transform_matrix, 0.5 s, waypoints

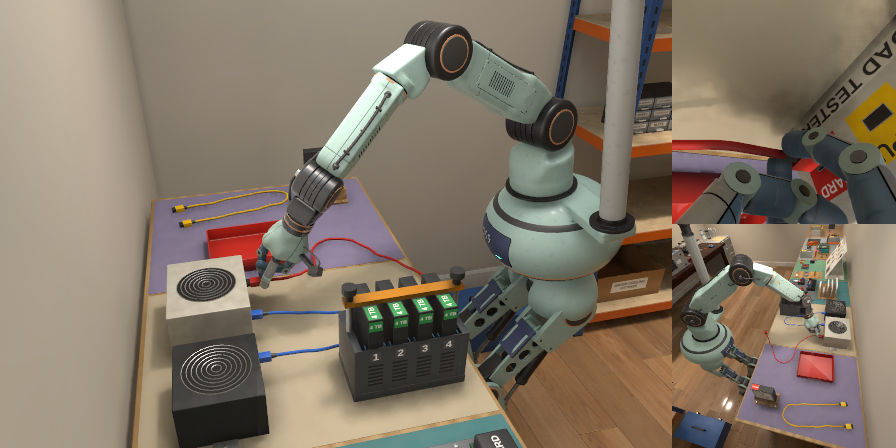R 633 156 54, 42 -19 -89, 91 9 41, 16, tips 0 29 102, 9 2 145, -10 2 145. Base. Camera 693 1175 757, -17 -85 -49, -98 21 -2
matrix: 0.001 0.906 0.424 0.633 0.979 0.086 -0.186 0.156 -0.205 0.415 -0.887 0.054; gripper: 0.016; thumb: 0.000 0.029 0.102; index: 0.009 0.002 0.145; middle: -0.010 0.002 0.145
base: 0.000 0.000 0.000

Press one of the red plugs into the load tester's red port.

matrix: 0.002 0.906 0.424 0.639 0.979 0.085 -0.186 0.156 -0.205 0.415 -0.886 0.054; gripper: 0.027; thumb: 0.000 0.029 0.103; index: -0.018 -0.002 0.128; middle: 0.018 0.000 0.128
